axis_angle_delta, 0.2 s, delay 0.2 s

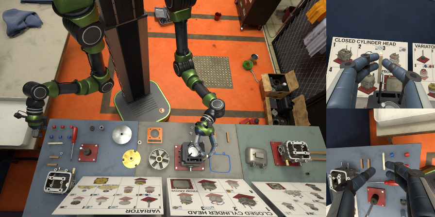R 228 -620 165, 9 -33 -94, -88 42 -23, 20, tips 0 -19 146, 12 17 147, -12 18 147. L 717 16 259, 87 -50 0, -50 -87 -2, 5, tips 0 11 144, 12 -11 145, -12 -10 146. Base. Camera 740 -253 1080, -34 23 -91, 48 88 4

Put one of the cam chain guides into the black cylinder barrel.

right position: 0.0 0.0 0.0; gripper: 2.0; thumb: 0.0 0.0 0.0; index: 0.0 0.0 0.0; middle: 0.0 0.0 0.0
left position: 0.0 0.0 -3.6; rotation: -0.06 -0.08 -1.00 0.1; gripper: 0.0; thumb: 0.0 -0.3 -0.1; index: 0.0 0.3 -0.1; middle: 0.0 0.4 -0.1
base: 0.0 0.0 0.0
